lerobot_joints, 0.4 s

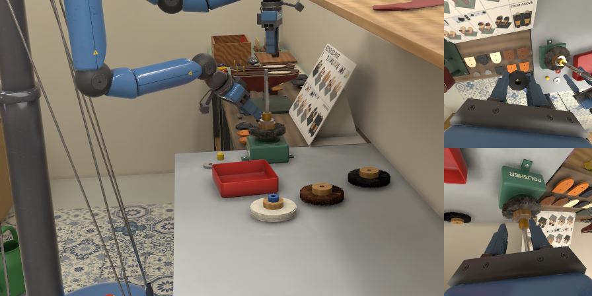R joints -13 -6 101 0 -50 -1, 544 -110 163, 69 16 -71, -23 97 -1, 46. L joints -13 49 56 0 -106 160, 679 77 313, 0 0 -100, -54 -84 0, 38. Torso joints 831. Base. Camera -56 -1913 682, 25 91 -32, 96 -28 -4
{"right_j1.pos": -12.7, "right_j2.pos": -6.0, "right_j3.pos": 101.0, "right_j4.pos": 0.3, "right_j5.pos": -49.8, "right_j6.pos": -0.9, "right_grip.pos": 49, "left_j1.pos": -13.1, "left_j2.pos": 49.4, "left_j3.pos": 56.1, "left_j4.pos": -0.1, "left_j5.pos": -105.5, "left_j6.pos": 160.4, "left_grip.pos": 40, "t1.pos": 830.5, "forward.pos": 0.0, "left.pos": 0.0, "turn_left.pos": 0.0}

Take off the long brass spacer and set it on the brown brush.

{"right_j1.pos": -14.0, "right_j2.pos": 2.4, "right_j3.pos": 89.1, "right_j4.pos": 0.0, "right_j5.pos": -46.1, "right_j6.pos": 0.1, "right_grip.pos": 49, "left_j1.pos": -13.1, "left_j2.pos": 49.2, "left_j3.pos": 56.7, "left_j4.pos": -0.1, "left_j5.pos": -105.9, "left_j6.pos": 160.4, "left_grip.pos": 30, "t1.pos": 830.6, "forward.pos": 0.0, "left.pos": 0.1, "turn_left.pos": 0.0}
